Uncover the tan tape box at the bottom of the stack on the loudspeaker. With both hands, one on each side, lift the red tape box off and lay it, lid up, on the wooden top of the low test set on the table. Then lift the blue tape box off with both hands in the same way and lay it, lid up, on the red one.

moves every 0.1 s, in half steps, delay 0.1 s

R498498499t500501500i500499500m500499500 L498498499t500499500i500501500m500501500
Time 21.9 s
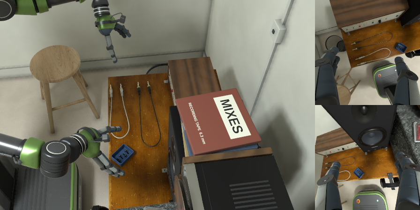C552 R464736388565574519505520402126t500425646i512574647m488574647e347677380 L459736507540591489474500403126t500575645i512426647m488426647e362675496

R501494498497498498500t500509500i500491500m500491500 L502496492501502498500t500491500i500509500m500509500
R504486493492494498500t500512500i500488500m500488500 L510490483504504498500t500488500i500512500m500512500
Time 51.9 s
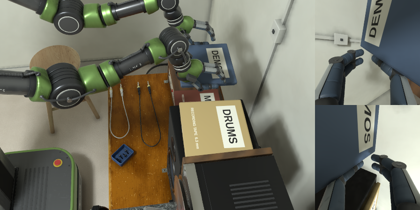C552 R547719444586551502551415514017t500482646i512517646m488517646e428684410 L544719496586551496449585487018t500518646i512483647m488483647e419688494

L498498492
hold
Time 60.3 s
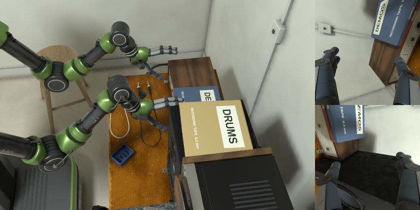C552 R509755435592538503537408513126t500425645i512573647m488573647e400765402 L505755500592538498462591486126t500575645i512426646m488426646e390767494

done
